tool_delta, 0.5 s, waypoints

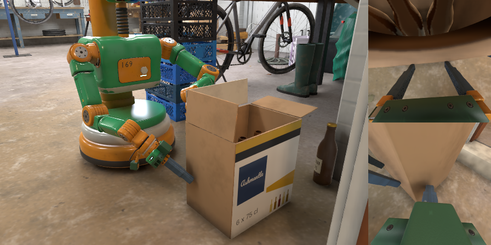R 8 452 716, 77 62 -17, -22 0 -98, 0. L 72 449 828, 24 91 -33, -81 -1 -59, 80. Camera 573, -1 35 94, 100 2 0

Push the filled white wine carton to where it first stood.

R523503526500501500500 L528481511498502500500
